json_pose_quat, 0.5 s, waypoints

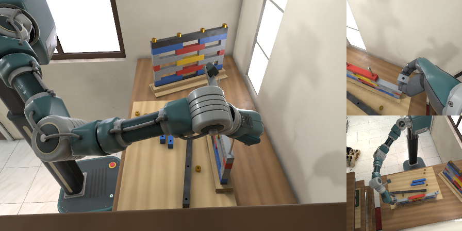R 642 -431 300, 6 43 -90, 99 -12 1, 17, tips 14 29 124, 23 62 125, 6 62 125, -10 43 56, -22 42 51. Base. Camera 417 -797 743, 11 71 -70, 99 -17 -2
{"arm": {"position": [0.642, -0.431, 0.300], "rotation": [0.143, -0.730, -0.646, -0.170], "gripper": 0.017, "thumb": [0.014, 0.029, 0.124], "index": [0.023, 0.062, 0.125], "middle": [0.006, 0.062, 0.125], "ring": [-0.010, 0.043, 0.056], "little": [-0.022, 0.042, 0.051]}, "base": [0.000, 0.000, 0.000]}

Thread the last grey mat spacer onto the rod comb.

{"arm": {"position": [0.641, -0.431, 0.296], "rotation": [0.143, -0.733, -0.643, -0.170], "gripper": 0.002, "thumb": [0.015, 0.044, 0.119], "index": [0.022, 0.055, 0.123], "middle": [0.006, 0.055, 0.122], "ring": [-0.010, 0.042, 0.056], "little": [-0.021, 0.041, 0.051]}}
